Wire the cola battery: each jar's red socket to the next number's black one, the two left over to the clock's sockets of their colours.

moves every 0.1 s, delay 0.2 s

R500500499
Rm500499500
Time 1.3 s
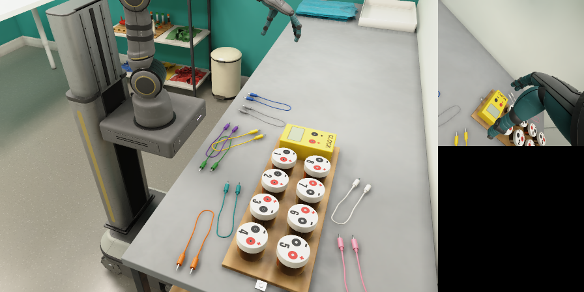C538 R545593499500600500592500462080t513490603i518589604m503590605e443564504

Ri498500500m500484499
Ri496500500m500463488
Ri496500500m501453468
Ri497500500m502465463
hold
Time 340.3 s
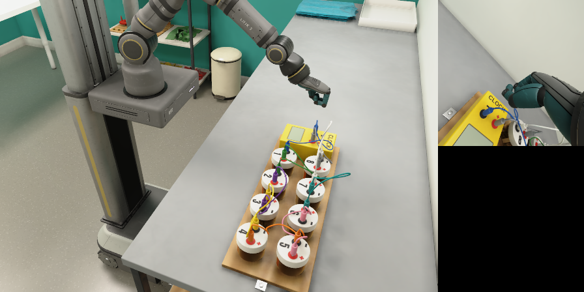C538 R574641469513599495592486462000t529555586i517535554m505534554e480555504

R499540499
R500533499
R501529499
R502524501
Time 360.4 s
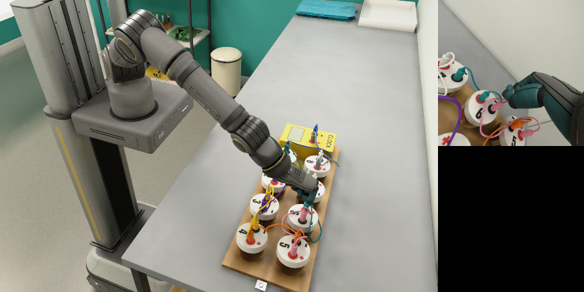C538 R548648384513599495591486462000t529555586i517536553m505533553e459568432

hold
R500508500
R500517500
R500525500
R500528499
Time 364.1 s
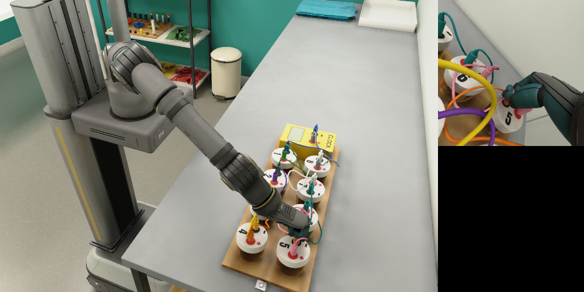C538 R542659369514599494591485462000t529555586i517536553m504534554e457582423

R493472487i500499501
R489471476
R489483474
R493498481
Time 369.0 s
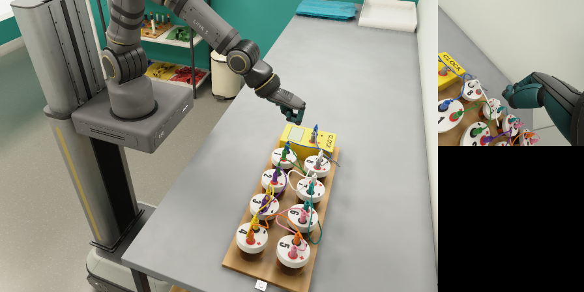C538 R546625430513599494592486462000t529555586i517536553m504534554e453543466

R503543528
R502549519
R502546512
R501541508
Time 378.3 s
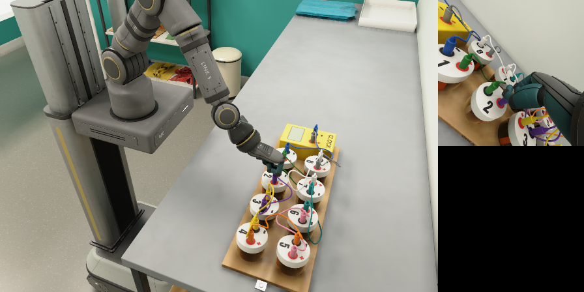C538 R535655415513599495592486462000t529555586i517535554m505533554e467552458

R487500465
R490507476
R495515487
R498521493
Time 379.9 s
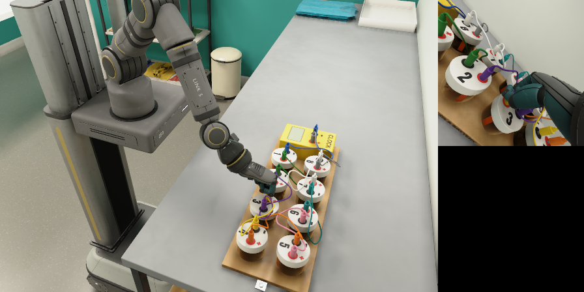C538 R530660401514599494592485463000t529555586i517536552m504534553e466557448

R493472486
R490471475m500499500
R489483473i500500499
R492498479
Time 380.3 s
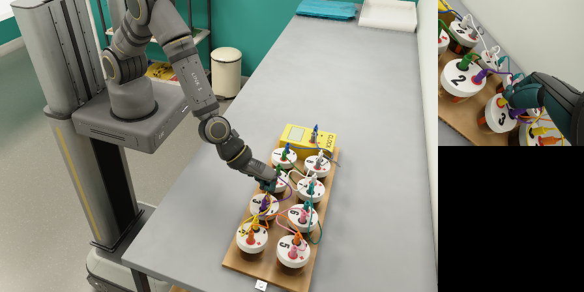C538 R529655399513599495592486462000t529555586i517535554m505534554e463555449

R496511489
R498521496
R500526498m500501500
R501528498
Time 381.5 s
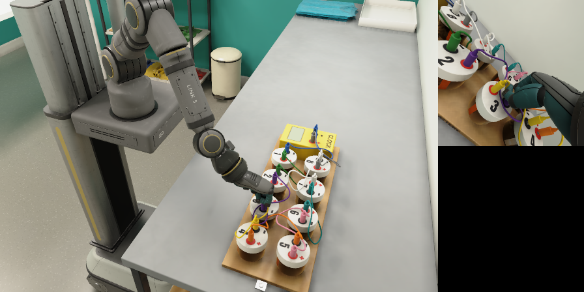C538 R527659393514599494591485462000t529555585i517536552m504535553e464559444

R499496499m501499501
R498480501m501498501
R498473501i501499502
R499470501t500499500
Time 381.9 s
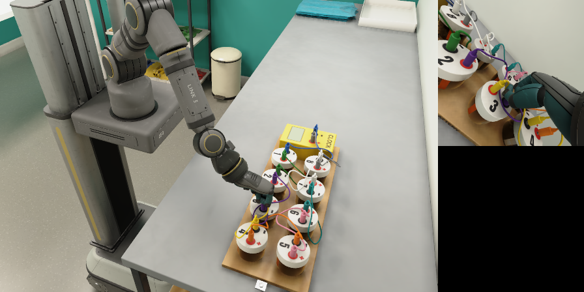C538 R526659393513599495592486463000t529555585i517536553m505534554e463559444

R499479501i500499500
Ri500500499m500501500
Rt500501500
hold
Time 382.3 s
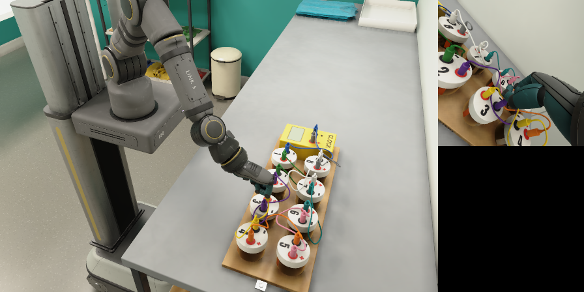C538 R526651393513599495592486462000t529554586i518535554m505533554e460554447

hold
hold
R495500486
R490500473
R486500461
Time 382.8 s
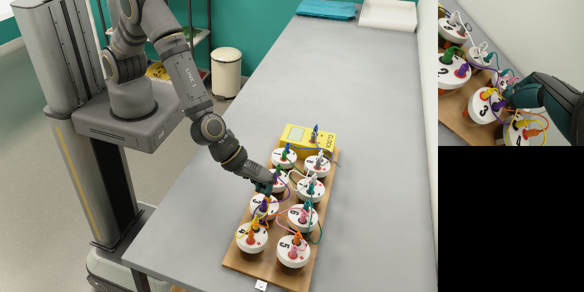C538 R526651393513599495592486462000t529554586i518535553m505534554e460554447

R484501458
R487504466
R490508476
R495516487
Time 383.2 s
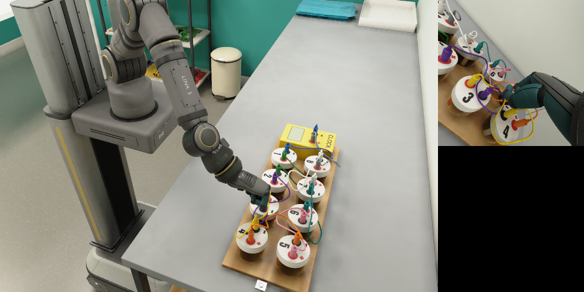C538 R522651383513599495592486462000t529554586i518535553m505534554e460557444

R498522493
R500527497
R501528499
R503523501m499500500
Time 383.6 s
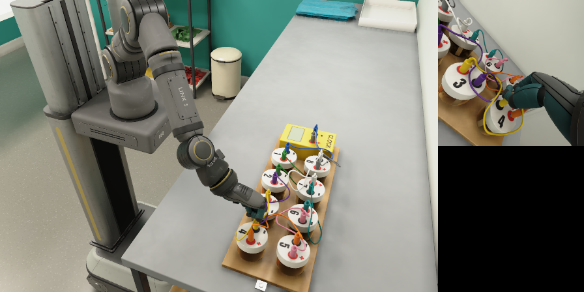C538 R520655378513599495592486462000t529554586i518535553m505534554e461560440

R502519503
R500518504i499500502
R497518504
R496512501
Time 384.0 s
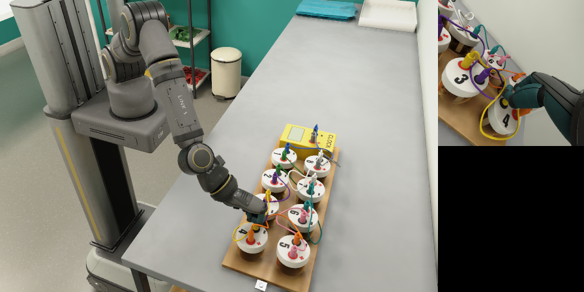C538 R520659378514599494591485462000t529555586i518535552m504534553e462563437

R496512499i500500503
R499511497
R501507498i500499503
R501493499m501499500
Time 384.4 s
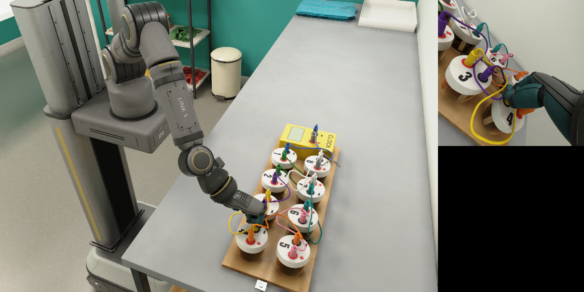C538 R520660378514599494592485463000t529555586i517536552m504534553e462563437

R499478498
R494471486
R489471475
R488484474i500500499
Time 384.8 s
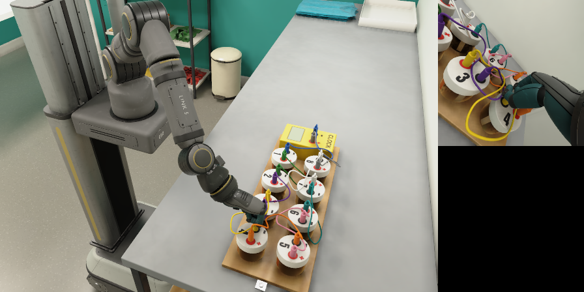C538 R520657377513599495592486462000t529555586i517535555m505534554e462563438

R492498479
R496511489
R499520495m499500500
R500526498
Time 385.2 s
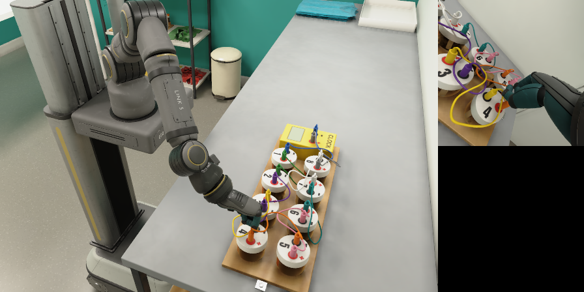C538 R517652371513599495592486463000t529555586i517535554m505533553e461562438

R501528499m499501501
R502524500
R502519502
R500517503
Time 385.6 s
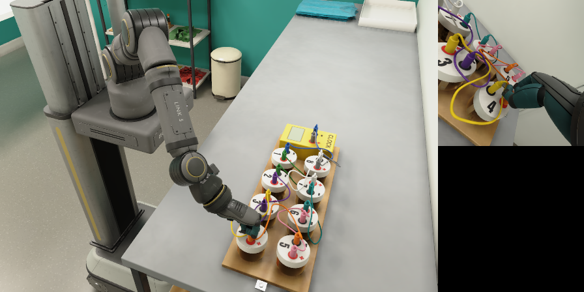C538 R517658370513599495592486462000t529555586i517535553m504534553e461566435

R497513504i501500501m501500501
R496513502
R496512499m501499501
R499512498
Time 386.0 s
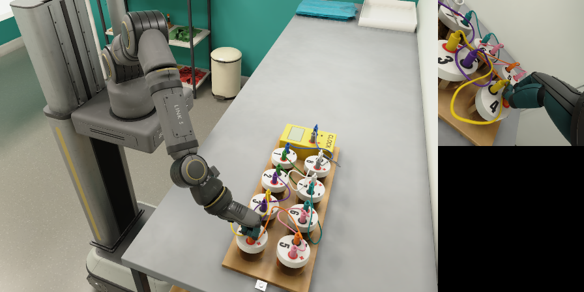C538 R517659370514599494591485462000t529555586i517536553m504535553e462567434

R501510498t499500499i500499501
R500496500m500498501
R499480501
R498473501
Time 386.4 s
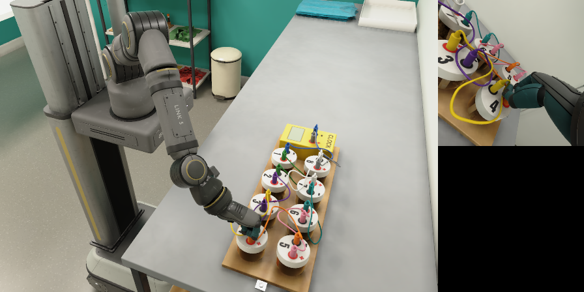C538 R517659370514599494592485463000t529555585i518535552m505534553e462567434

R499470502
R500479501
R500489500t500500501m500501500
hold
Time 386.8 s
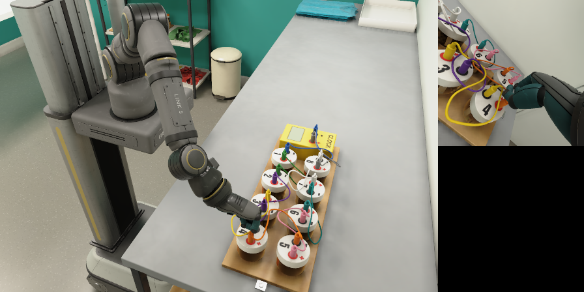C538 R516653370513599495592486462000t529555585i518535553m505533554e461563437

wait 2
Rt500501499
R500499500
R500495500
R499489500
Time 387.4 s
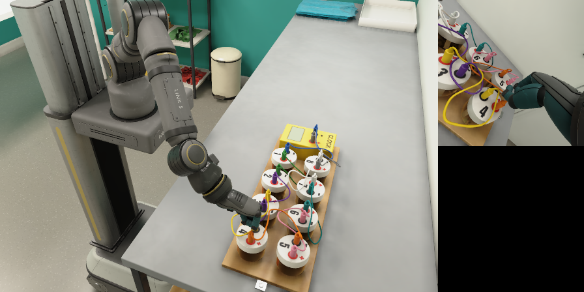C538 R517651370513599495592486462000t529554586i518535553m505534554e461562438

R495479502
R489471505
R478465508
R467463513e476471522
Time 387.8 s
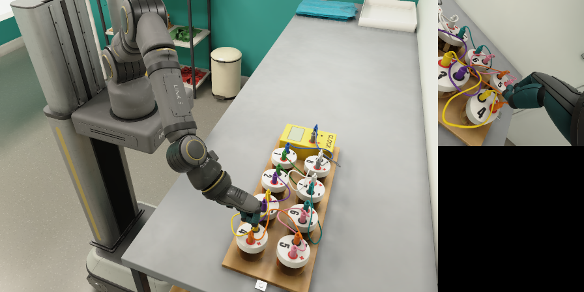C538 R516647370513599495592486462000t529555586i518535553m505534554e461561439

R455464517
R447467520
R444471522
R444473522
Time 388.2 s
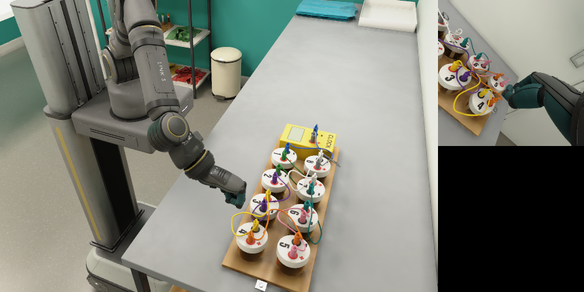C538 R506636374513599494592486462000t529555586i518535553m505534554e455553445

R450477520
R458481516
R472488511
hold
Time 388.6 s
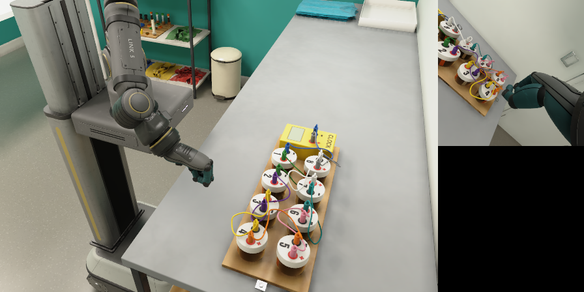C538 R490628381513599494592486462000t529555586i518535553m505534554e446545455

hold
hold
hold
hold
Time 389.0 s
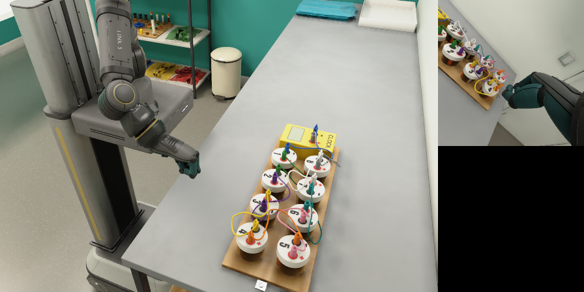C538 R484626383513599495592486462000t529555586i518535553m505534554e443543459

Rt500499501i499498503
Rt499489510i499496521m500499510
Rt497467519i500511544m499509534
Rt487446517i502543548m499535547
Rt485448508i502556531m499554539
Ri500543508m499547518
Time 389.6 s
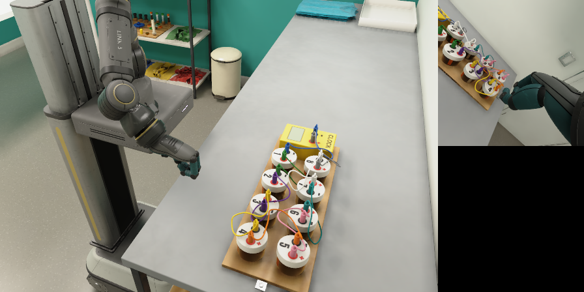C538 R484626383513599495592486462000t529543596i517530575m505532567e443543459

Rt493482497i499521497m500527503
Rm500511499
Rm500504499
hold
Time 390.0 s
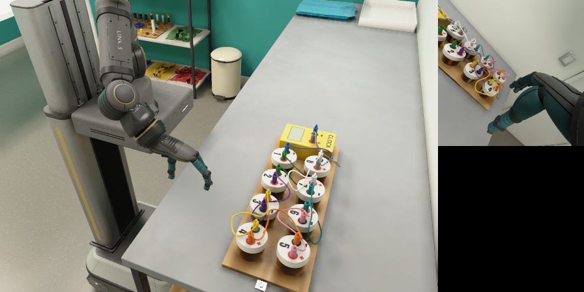C538 R484626383513599495592486462080t514492604i518586605m503586606e443543459

hold
hold
hold
hold
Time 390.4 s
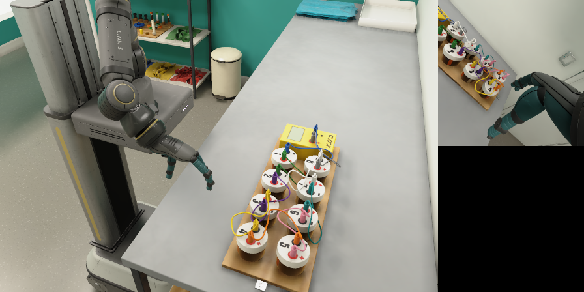C538 R484626383513599495592486462080t513489603i518589604m503590605e443543459

hold
hold
hold
hold
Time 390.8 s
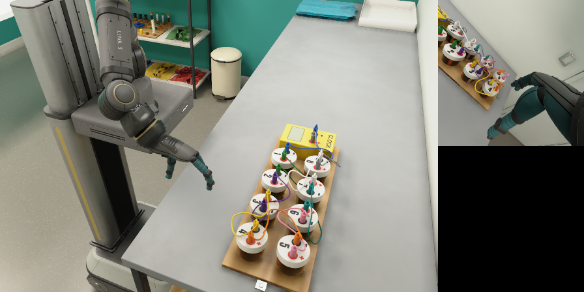C538 R484626383513599495592486462080t513489603i518589604m503590605e443543459

hold
hold
hold
hold
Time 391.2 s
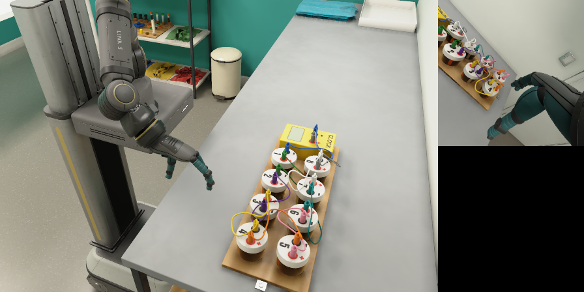C538 R484626383513599495592486462080t513489603i518589604m503590605e443543459

done
